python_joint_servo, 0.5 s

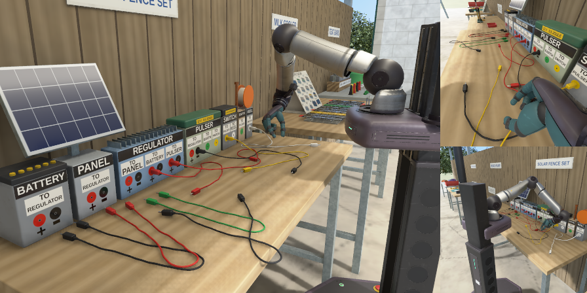R joints 22 69 -48 87 -106 -100 64, 379 -230 88, -33 48 -81, 83 56 -1, 14, tips 15 27 124, 15 67 126, 6 43 74, -10 40 66, -21 39 60. Torso joints 743. Base. Camera 356 1156 425, 18 -94 -27, -98 -19 0
arm.servo_j([0.391, 1.210, -0.831, 1.512, -1.855, -1.748, 1.116])
arm.gripper.move(0.014)
arm.move_thumb(0.015, 0.027, 0.124)
arm.move_index(0.015, 0.067, 0.126)
arm.move_middle(0.006, 0.043, 0.074)
arm.move_ring(-0.010, 0.040, 0.066)
arm.move_little(-0.021, 0.039, 0.060)
torso.move(0.743)
base.move(0.000, 0.000, 0.000)

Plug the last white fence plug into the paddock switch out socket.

arm.servo_j([0.480, 1.243, -0.754, 1.288, -2.193, -1.820, 0.917])
arm.move_middle(0.006, 0.043, 0.075)
torso.move(0.742)
